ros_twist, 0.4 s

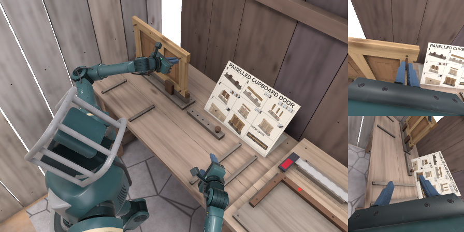R 462 10 225, 17 87 -46, 53 32 79, 67. L 449 546 317, 80 48 -37, 47 -88 -12, 7. Base. Camera 206 -525 1170, 15 64 -75, 98 -21 1

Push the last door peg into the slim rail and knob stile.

right_twist: {linear: {x: 0.000, y: 0.000, z: 0.000}, angular: {x: 0.00, y: 0.00, z: 0.00}}
right_gripper: {position: 0.067}
left_twist: {linear: {x: 0.010, y: 0.007, z: 0.000}, angular: {x: 0.00, y: 0.00, z: 0.00}}
left_gripper: {position: 0.000}
cmd_vel: {linear: {x: 0.000, y: 0.000}, angular: {z: 0.000}}
